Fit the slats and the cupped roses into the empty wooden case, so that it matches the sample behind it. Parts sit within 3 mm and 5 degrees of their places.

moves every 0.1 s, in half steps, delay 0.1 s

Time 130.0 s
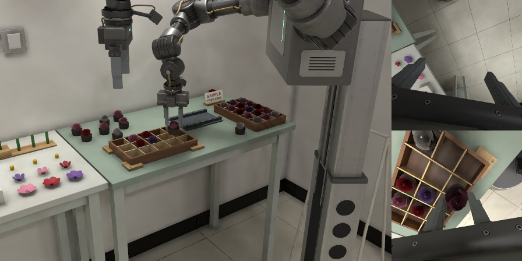C524 R480659620500600500599500485041e493564673 L457576491500600500502500400110e511493461

hold
hold
R500522500
R501546499
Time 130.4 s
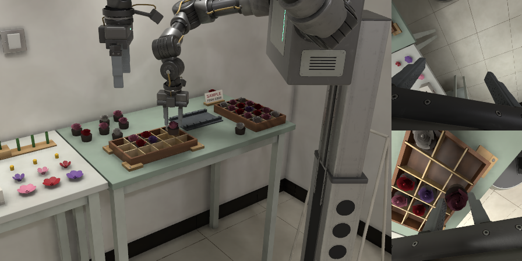C524 R480659620500600500599500485041e492564673 L458575491500600500502500400110e511493461

R501564499
R500564500
R500556500
R501542501
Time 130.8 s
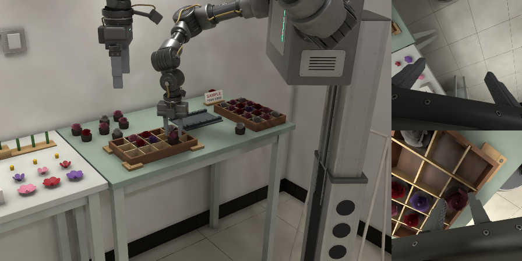C524 R480671620500600500599500485041e494571671 L458575491500600500502500400110e511493461

R501524501
R500510500500500500507
hold
R501502499
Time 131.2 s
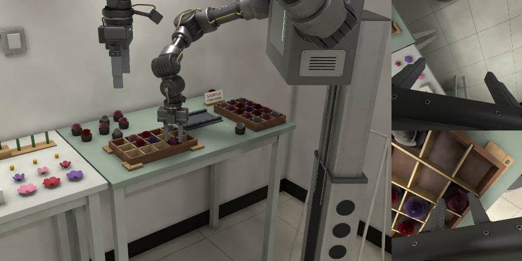C524 R480675620500600500599500485047e495575670 L458575491500600500502500400110e511493461

hold
R500500500
hold
hold
R501468501
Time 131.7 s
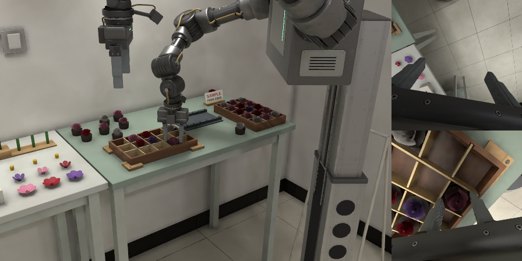C524 R480676620500600500599500485048e495575670 L458575491500600500502500400110e511493461

R507438504500500500510e493458518
R526422517e499448538
R554436534e510456552
R578462549
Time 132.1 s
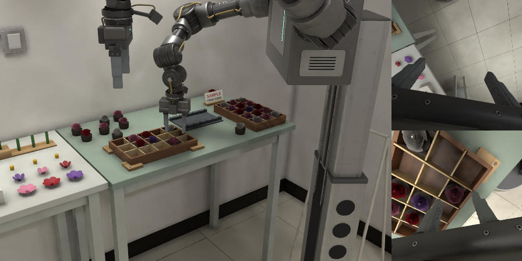C524 R483665621500600500599500485058e494569673 L458576491500600500502500400110e511493461

R590488557
R598506563
R597510562
R597510562
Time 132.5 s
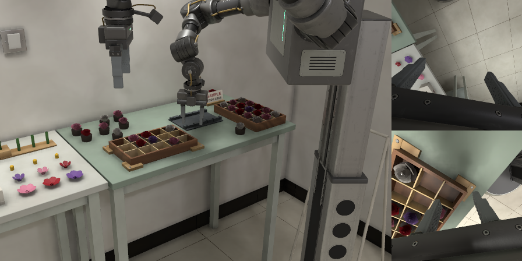C524 R501662632500600500599500485058e501567686 L458575491500600500502500400110e511493461

R595508560
R597510562
R597510562e568510565
R597508562e574504567
